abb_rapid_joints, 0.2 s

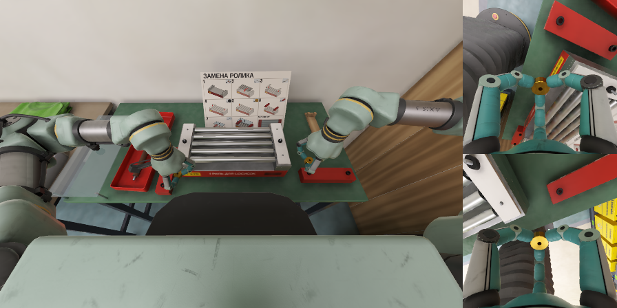R joints 96 61 -105 133 -124 97 7, 359 -268 190, 0 1 -100, -81 -59 0, 22, tips 0 -19 132, 16 8 132, -17 9 132. L joints 73 46 -84 141 -142 117 105, 320 182 167, 1 0 -100, 62 78 0, 22, tips 0 20 132, 16 -9 132, -16 -9 132. Torso joints 437. Base. Head 0 57. Camera 95 -1 658, 54 0 -84, 0 -100 0
T_ROB_R: MoveAbsJ [95.7,60.8,-104.8,133.1,-124.2,96.6,6.7], vmax, fine, tool0;
T_ROB_R: g_MoveTo 21.7;
T_ROB_R: Set_thumb [0.0,-19.4,131.6];
T_ROB_R: Set_index [16.1,8.5,132.0];
T_ROB_R: Set_middle [-16.7,8.8,132.1];
T_ROB_L: MoveAbsJ [73.0,46.4,-83.5,141.1,-141.8,117.2,105.5], vmax, fine, tool0;
T_ROB_L: g_MoveTo 21.6;
T_ROB_L: Set_thumb [0.0,19.9,131.7];
T_ROB_L: Set_index [16.1,-8.7,132.2];
T_ROB_L: Set_middle [-15.9,-8.8,132.4];
Set_torso [436.6];
Set_base [0.0,0.0,0.0];
Set_head [0.0,57.3];

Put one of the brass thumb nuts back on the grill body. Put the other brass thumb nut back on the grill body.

T_ROB_R: MoveAbsJ [98.9,56.1,-108.7,127.4,-120.6,92.9,-24.4], vmax, fine, tool0;
T_ROB_R: g_MoveTo 7.2;
T_ROB_R: Set_thumb [0.0,-13.2,127.9];
T_ROB_R: Set_index [3.9,2.4,124.6];
T_ROB_R: Set_middle [-4.6,2.8,124.5];
T_ROB_L: MoveAbsJ [74.2,46.1,-78.2,134.9,-139.6,121.2,114.9], vmax, fine, tool0;
T_ROB_L: g_MoveTo 7.2;
T_ROB_L: Set_thumb [0.0,12.6,127.5];
T_ROB_L: Set_index [5.3,-3.1,125.3];
T_ROB_L: Set_middle [-4.8,-3.1,125.2];
Set_base [-0.1,0.1,0.0];
Set_head [-0.1,57.2];
